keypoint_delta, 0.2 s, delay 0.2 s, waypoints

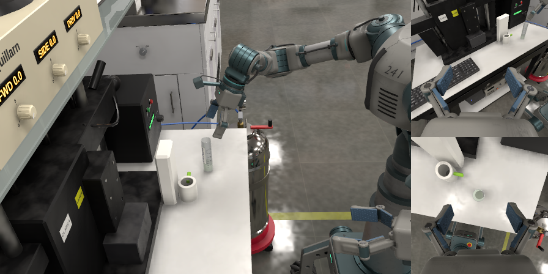R -25 653 975, -43 90 -7, -18 0 98, 96. L 194 538 476, -84 29 46, 53 23 82, 96. Base. Camera 805, -4 57 82, 100 7 0

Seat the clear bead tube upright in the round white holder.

R498504499495500530506501469 L500500500500500501500499501 B500501500
